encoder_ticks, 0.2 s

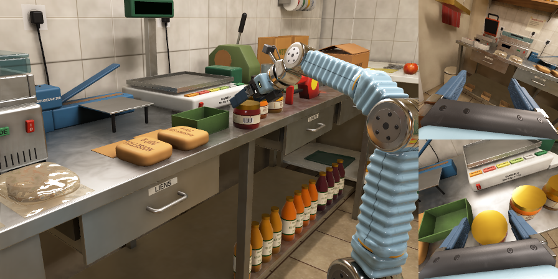R joints 76 -27 5 89 16 47 156, 233 -642 978, 48 -66 -58, -81 -58 -1, 86. L joints -10 -54 -9 133 34 30 126, 315 254 956, 90 -43 -7, -42 -90 10, 94. Torso joints 239. Camera 453 416 1206, -10 -95 -31, -99 10 1
2912,1742,2109,3060,2231,2586,3820,86,1939,1437,1947,3557,2432,2391,3480,94,239

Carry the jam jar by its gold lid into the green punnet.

2912,1742,2109,3061,2231,2586,3820,69,1939,1437,1947,3557,2432,2391,3480,94,239
